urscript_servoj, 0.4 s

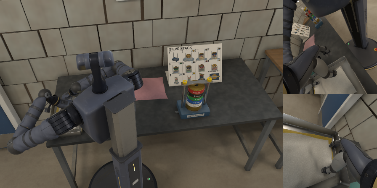R joints 67 23 -94 97 35 -60 62, 529 15 21, -1 -1 -100, 90 43 -2, 82, tips 15 -2 124, 23 96 125, 7 94 126, -10 41 66, -22 39 59. L joints 44 43 -49 127 97 -89 -51, 307 97 148, -1 -2 -100, 56 83 -2, 60, tips 15 -9 124, 24 -84 126, 6 -84 125, -10 -40 66, -21 -39 59. Torso joints 662. Base. Camera -784 448 1324, 55 -47 -69, -67 -74 -3
servoj([1.1635, 0.3958, -1.6368, 1.6880, 0.6062, -1.0476, 1.0902]) # right
rq_move(37) # right
set_thumb([0.015, -0.002, 0.124]) # right
set_index([0.023, 0.096, 0.125]) # right
set_middle([0.007, 0.094, 0.126]) # right
set_ring([-0.010, 0.041, 0.066]) # right
set_little([-0.022, 0.039, 0.059]) # right
servoj([0.7632, 0.7513, -0.8610, 2.2220, 1.6992, -1.5539, -0.8848]) # left
rq_move(94) # left
set_thumb([0.015, -0.009, 0.124]) # left
set_index([0.024, -0.084, 0.126]) # left
set_middle([0.006, -0.084, 0.125]) # left
set_ring([-0.010, -0.040, 0.066]) # left
set_little([-0.021, -0.039, 0.059]) # left
set_torso([0.662])
set_base([0.000, 0.000, 0.0000])

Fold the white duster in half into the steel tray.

servoj([1.1660, 0.3952, -1.6357, 1.6881, 0.6121, -1.0507, 1.0877]) # right
rq_move(15) # right
set_thumb([0.015, -0.005, 0.124]) # right
set_index([0.024, 0.102, 0.124]) # right
set_middle([0.007, 0.098, 0.126]) # right
set_little([-0.021, 0.039, 0.059]) # right
set_index([0.024, -0.085, 0.126]) # left
set_middle([0.006, -0.085, 0.125]) # left
set_little([-0.022, -0.039, 0.059]) # left
set_base([0.000, 0.000, 0.0005])
